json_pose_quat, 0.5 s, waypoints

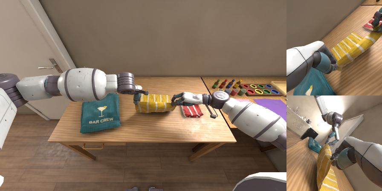R 536 -210 978, 26 61 -75, 9 76 65, 0, tips 19 50 153, 31 63 155, 5 60 155. L 539 43 988, -14 3 -99, -97 19 14, 0, tips 18 -51 153, 31 -61 154, 5 -62 154. Base. Head 0 49. Camera 105 0 1546, 66 0 -75, 0 -100 0
{"right": {"position": [0.536, -0.210, 0.978], "rotation": [0.108, 0.088, 0.931, 0.336], "gripper": 0.000, "thumb": [0.019, 0.050, 0.153], "index": [0.031, 0.063, 0.155], "middle": [0.005, 0.060, 0.155]}, "left": {"position": [0.539, 0.043, 0.988], "rotation": [0.044, 0.632, -0.772, -0.054], "gripper": 0.000, "thumb": [0.018, -0.051, 0.153], "index": [0.031, -0.061, 0.154], "middle": [0.005, -0.062, 0.154]}, "base": [0.000, 0.000, 0.000], "head": [0.001, 0.848]}

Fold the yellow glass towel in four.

{"right": {"position": [0.598, -0.218, 0.966], "rotation": [0.100, 0.106, 0.934, 0.326], "thumb": [0.025, 0.080, 0.140], "index": [0.028, 0.041, 0.146], "middle": [0.007, 0.051, 0.149]}, "left": {"position": [0.606, 0.036, 0.975], "rotation": [0.066, 0.616, -0.780, -0.086], "thumb": [0.025, -0.081, 0.139], "index": [0.028, -0.040, 0.144], "middle": [0.007, -0.050, 0.148]}}
